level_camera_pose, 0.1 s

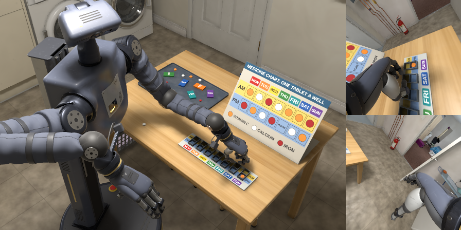R -90 846 593, 0 100 0, 95 0 -33, 96, tips 15 -12 123, 21 106 124, 4 106 125, -13 107 122, -28 104 102. L 262 1198 1030, 0 100 0, -96 0 28, 7, tips 17 -31 106, 18 -63 107, 6 -44 73, -10 -40 65, -21 -39 58. Base. Camera 1236, 0 67 74, 100 0 0
R478712398500600500595500467096t500500500i500500500m500500500r500500500l500500500 L565799508500600500404500528007t500500500i500500500m500500500r500500500l500500500 B500500500

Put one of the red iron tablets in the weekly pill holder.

R478711399500600500595500467096 L559799522500600500402500519008t500500501i500499501m500500501r500500501l500500501
